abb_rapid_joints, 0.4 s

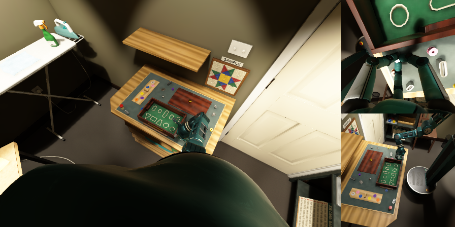R joints -5 24 47 38 -98 50, 438 115 37, -2 12 -99, 64 -76 -10, 6, tips 0 -11 152, 9 5 151, -10 6 152. Torso joints 839. Base. Camera 92 29 918, 47 22 -86, 43 -90 0
MoveAbsJ [-4.8,24.4,46.7,38.2,-97.6,49.7], vmax, fine, tool0;
g_MoveTo 6.0;
Set_thumb [0.0,-11.4,152.0];
Set_index [9.1,5.3,151.2];
Set_middle [-10.3,5.9,151.8];
Set_torso [838.5];
Set_base [0.0,0.0,0.0];

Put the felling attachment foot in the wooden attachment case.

MoveAbsJ [-4.8,23.9,48.5,38.3,-98.7,50.6], vmax, fine, tool0;
g_MoveTo 0.0;
Set_thumb [0.0,-5.0,148.7];
Set_index [3.8,2.2,148.0];
Set_middle [-2.4,1.3,147.0];
